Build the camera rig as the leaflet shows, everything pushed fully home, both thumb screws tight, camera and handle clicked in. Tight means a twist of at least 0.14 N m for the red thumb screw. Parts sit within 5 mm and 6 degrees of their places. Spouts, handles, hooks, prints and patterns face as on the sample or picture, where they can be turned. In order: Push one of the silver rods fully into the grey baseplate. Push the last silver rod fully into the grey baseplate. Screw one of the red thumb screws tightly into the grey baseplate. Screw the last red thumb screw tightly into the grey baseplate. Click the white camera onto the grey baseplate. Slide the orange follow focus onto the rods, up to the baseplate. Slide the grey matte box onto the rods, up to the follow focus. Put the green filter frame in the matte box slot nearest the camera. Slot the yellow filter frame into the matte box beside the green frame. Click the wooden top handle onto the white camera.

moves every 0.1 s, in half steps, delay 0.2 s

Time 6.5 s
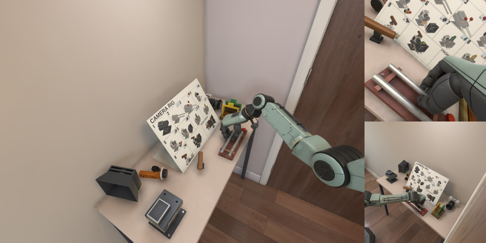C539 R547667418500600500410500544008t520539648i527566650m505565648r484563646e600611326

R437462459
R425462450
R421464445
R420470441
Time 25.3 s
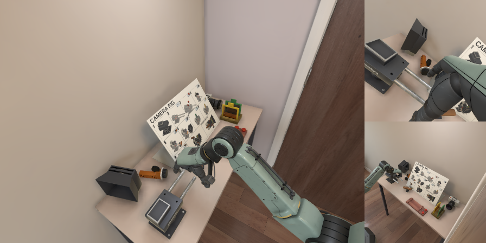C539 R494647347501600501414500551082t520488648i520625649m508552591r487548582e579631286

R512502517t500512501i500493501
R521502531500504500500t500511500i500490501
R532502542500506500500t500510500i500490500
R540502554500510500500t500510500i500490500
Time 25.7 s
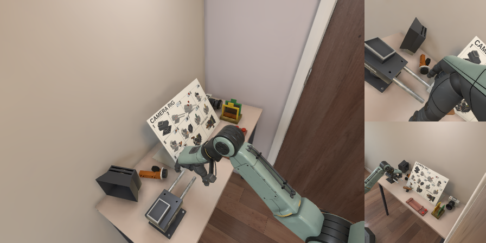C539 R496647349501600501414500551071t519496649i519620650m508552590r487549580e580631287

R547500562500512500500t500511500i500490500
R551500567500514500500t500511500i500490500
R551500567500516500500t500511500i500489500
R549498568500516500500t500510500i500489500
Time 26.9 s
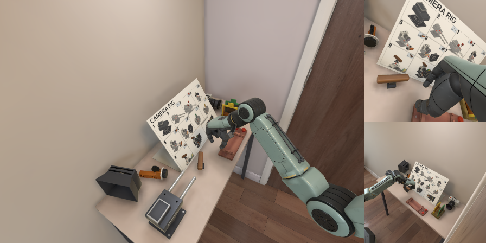C539 R527647391500600500434500576020t520529648i520583650m508552589r487549580e589626304

R551504567500518500500t500507499i500493499r499500500
R551504567500520500500t502521494i503479494m500500497r500500497
R551506567502520499500t500500501i500501500m500500501r500500501
R551508567502520499500t499494502i499507502m500500501r500500501
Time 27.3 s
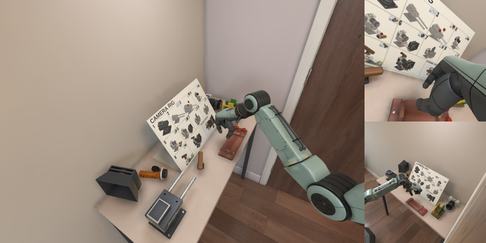C539 R537647405500600500444500583016t520531648i520581650m508552589r487549579e592621312

R551510567503522501500r500500502
R550514565503522501500
R550516563502522499500
R543516557502522499500
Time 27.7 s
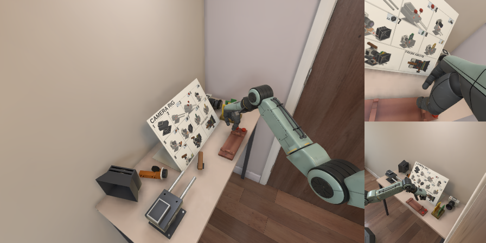C539 R549649420500600499458501591011t520535648i521578650m508552590r486549580e595616319

R536518547502520499500
R524520532502516499500
R514520516502510499500
R506522506
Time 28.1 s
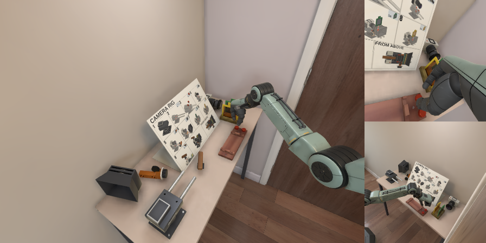C539 R559653434500600499474501596014t519533649i521579650m508552590r487549580e597610326

R501522502502502499500
R499514498
hold
hold
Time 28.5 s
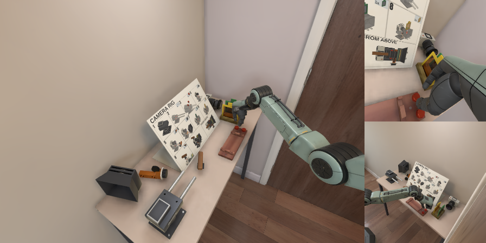C539 R562658437500600500480500598014t519533649i521579650m508552590r487549580e597609327

R498512501t500499500
R498526501t500498500i499502500
R500532500
R500532500
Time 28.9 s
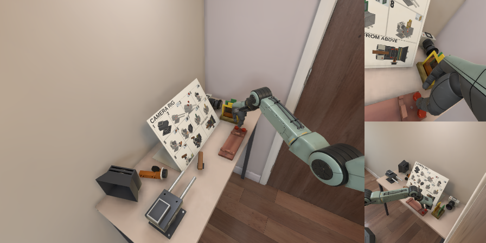C539 R562660437500600500480500598014t519533649i521579650m508552590r487548580e597609326

R500526500i500501500
R500518500
R500508500
hold
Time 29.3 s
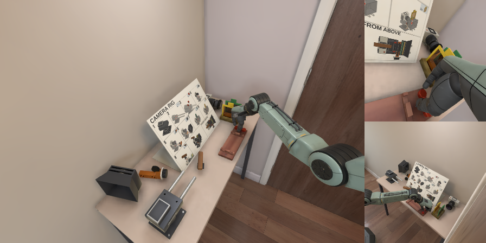C539 R562667437500600500480500598016t519531649i520581650m508552590r487548580e597609326

R500500500t500502500i500498500
Rt500506500i500495500
Rt501509500i501491500
Rt500505500i500495500
Rt500500499i500499500
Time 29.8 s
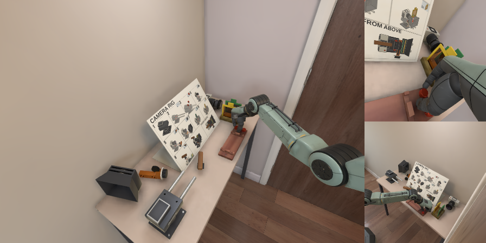C539 R562668437500600500480500598013t519533649i520579650m508552590r487548580e597609326

Rt501504498i501495498m500500499r500500499
Rt501509497i502491497m500500496r500500496
Rt501512497i502488496
Rm500500496r500500496
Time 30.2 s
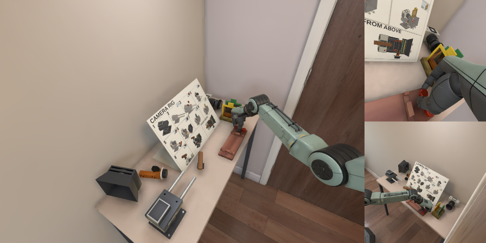C539 R562668437500600500480500598009t519536648i521575650m508552589r487549580e597609326

Ri501490497m500500496r500500497
Rm500500496r500500497
Rm500500496r500501497
hold
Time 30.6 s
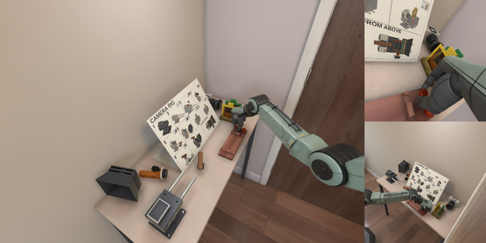C539 R562668437500600500480500598007t519537648i521574650m508553583r487549574e597609326

R500496500m500500496r500501497
R500478500
R499458498m500500497r500501497
R493450492500494500500m500501498
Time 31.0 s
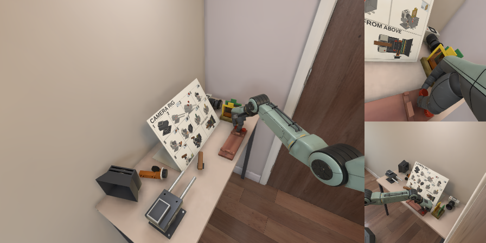C539 R562667437500600500480500598007t519537648i521574650m508553579r487550571e597609326

R483450481500486500500
R464454464498472501500m500501499r500501499
R445458447498458501500
R435464436500454500500
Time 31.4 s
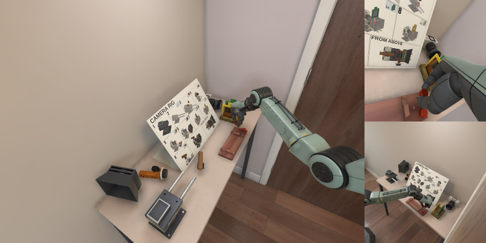C539 R559656434500600501473499596007t519537648i521574650m508554576r486551568e597611325

R431470429500454500500
R429476425498456501500
R429480425497458499500
R427482426497458499500
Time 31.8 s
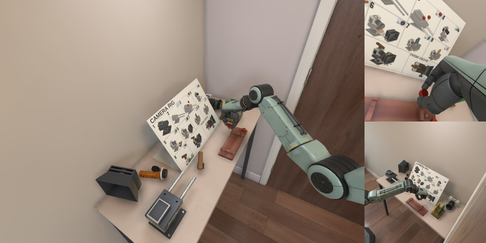C539 R547649422500600501445499584007t519537648i521574650m508554576r486551568e595615320

R427486424496458501500
R429486423496458501500
R429486423498460501500
R427488424498460501500
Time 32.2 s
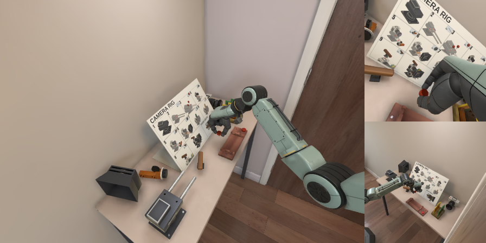C539 R529645403500600500419500559007t519537648i521574650m508554576r486551568e591617316

R429488423498460501500
R428488421498460501500
R428490421498460501500
R429490423498462501500
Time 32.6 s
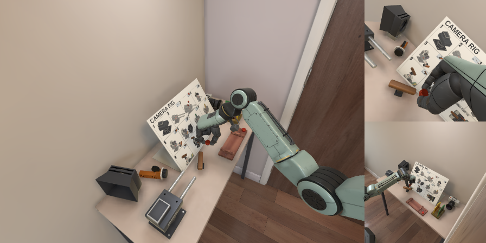C539 R513642386500600501405500531007t519537648i521574650m508554576r486551568e585617313

R429490423498462501500
R430492423498460501500
R430492423498460501500
R430492423498458501500
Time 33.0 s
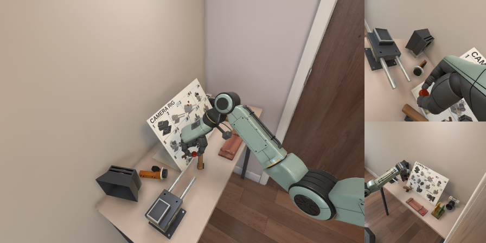C539 R497640368500600500400500501007t519537648i521574650m508554576r486551568e577616310

R432494422498458501500
R430496423501458502500
R433500424500456500500
R443502433498458501500
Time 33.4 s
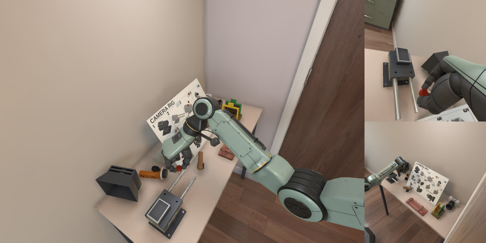C539 R482638350500600500405500469007t519537648i521574650m508554576r486551568e567611307

R456504448498466501500
R471510466498478501500
R482516479499490503500t502511497
R492522490
